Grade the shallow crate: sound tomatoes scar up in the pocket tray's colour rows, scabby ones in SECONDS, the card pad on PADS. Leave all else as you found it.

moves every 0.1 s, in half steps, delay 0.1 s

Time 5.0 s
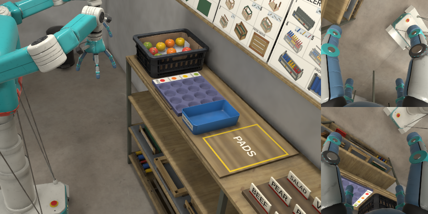C535 R443682578500600500478500598126t500427623i572500623m500572623r428500623e417634512 L429693678500600500523500403126t500573623i573500623m500427623r427500623e375658722

hold
hold
B500500500
B501500497
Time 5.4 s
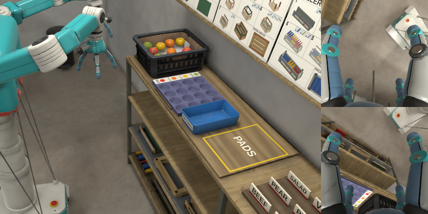C535 R444683578500600500478500598126t500427623i572500623m500572623r428500623e417634512 L429694678499600500523500403126t500573623i573500623m500427623r427500623e375658722

B504500491
B507500482
B510499473
L500498497 B513498466
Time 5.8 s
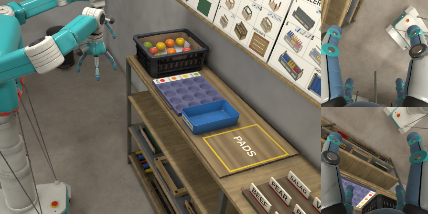C535 R444682571500600500486500599126t500427623i572500623m500572623r428500623e414634508 L438693671500600500515500401126t500573623i573500623m500427623r427500623e385658720

B516496460
R501500498 B519495453
R500498497 B521493450
B523491449
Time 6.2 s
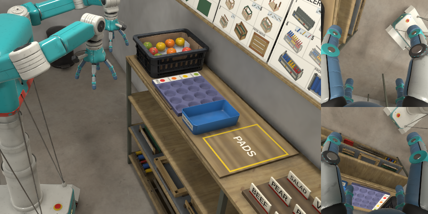C535 R446683554500600500503500600126t500427623i572500623m500572623r428500623e404634496 L456694654499600500499500400126t500573623i573500623m500427623r427500623e414658709

B524489449
R500498500 B526486447
B529484444
L500498497 B530482442
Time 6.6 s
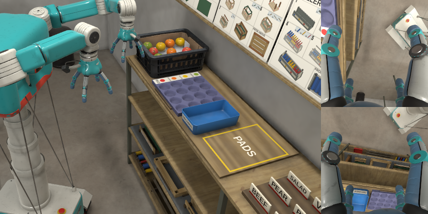C535 R443682532500600500524500597126t500427623i572500623m500572623r428500623e390634484 L475694627499600500477500403126t500573623i573500623m500427623r427500623e447658690

B530480441
R498498499 B530478443
B529475447
B527473451
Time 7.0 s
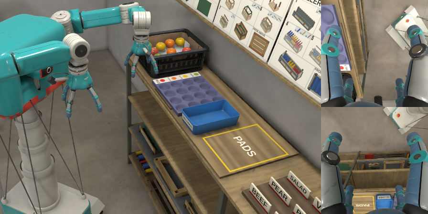C535 R438683508499600500547500589126t500427623i572500623m500572623r428500623e374634475 L491694594499600500454500411126t500573623i573500623m500427623r427500623e478658662

B525471454
B523469461
B520467468
B517465475
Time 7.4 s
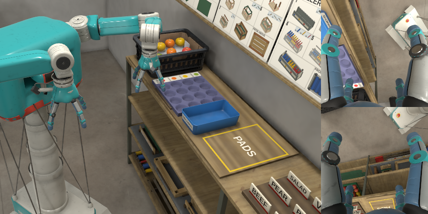C535 R429683491500600500562500578126t500427623i572500623m500572623r428500623e361634470 L498694565499600500438500421126t500573623i573500623m500427623r427500623e498658634

L499496502 B514463483
B511462492
L497496503 B507461502
R499496504 B502459511
